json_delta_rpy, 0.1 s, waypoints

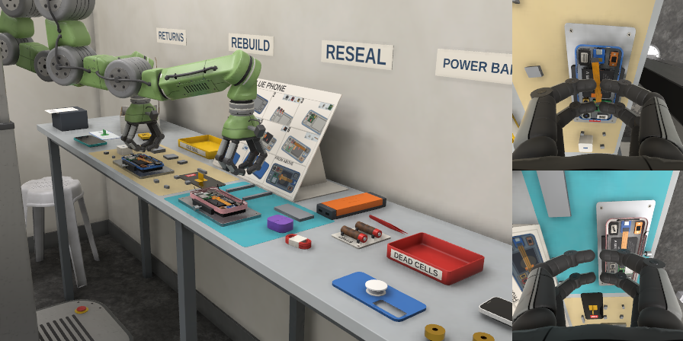R 347 -602 87, 0 0 -100, -100 1 0, 5, tips 18 -11 131, 18 11 131, -18 11 130, -18 -11 131. L 294 -150 57, 0 0 -100, -100 -3 0, 4, tips 19 10 130, 18 -10 130, -18 -10 130, -18 10 131. Base. Camera -395 -1695 485, 56 78 -28, 81 -58 0

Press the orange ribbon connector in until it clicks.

{"right": {"position": {"x": -0.2, "y": -0.3, "z": -0.3}, "rotation": {"roll": 0.0, "pitch": 0.2, "yaw": 0.0}, "thumb": {"thumb_x": 0.0, "thumb_y": 0.1, "thumb_z": -0.2}, "index": {"index_x": 0.0, "index_y": -0.7, "index_z": -0.2}, "middle": {"middle_x": 0.0, "middle_y": 0.1, "middle_z": -0.1}, "ring": {"ring_x": 0.0, "ring_y": -0.1, "ring_z": -0.1}}, "left": {"position": {"x": 0.7, "y": -0.1, "z": -0.9}, "rotation": {"roll": 0.5, "pitch": 0.1, "yaw": -0.5}, "grip": 0.14, "thumb": {"thumb_x": 0.0, "thumb_y": 6.7, "thumb_z": 0.0}, "index": {"index_x": 0.0, "index_y": -6.2, "index_z": 0.0}, "middle": {"middle_x": 0.0, "middle_y": -6.2, "middle_z": 0.0}, "ring": {"ring_x": 0.0, "ring_y": 6.3, "ring_z": 0.0}}, "base": {"forward": -0.3, "left": -0.5, "turn_left": 0.0}}
